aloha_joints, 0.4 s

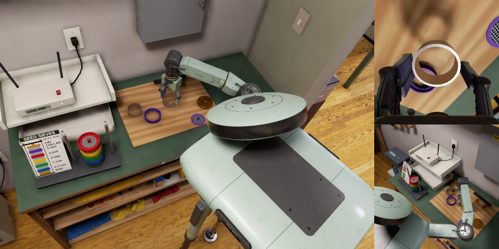R joints 76 100 -78 108 -77 98 -72, 662 -163 915, 1 0 -100, -96 -29 -1, 76. Torso joints 617. Base. Camera -50 462 1975, 40 -44 -80, -64 -76 11
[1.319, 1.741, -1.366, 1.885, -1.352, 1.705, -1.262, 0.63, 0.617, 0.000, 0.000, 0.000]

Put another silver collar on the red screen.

[1.270, 1.798, -1.278, 2.098, -1.226, 1.697, -0.989, 0.59, 0.617, 0.000, 0.000, 0.000]
